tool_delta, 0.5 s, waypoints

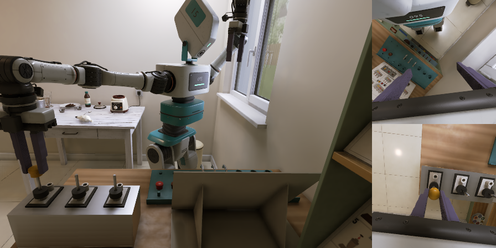R -396 305 451, 0 100 0, 100 0 4, 30. L 246 -6 1023, 0 100 0, 59 0 81, 128. Base. Camera 539, 2 33 94, 100 -5 0

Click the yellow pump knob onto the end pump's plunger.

R500500512500500500470 L500500500 B500500500
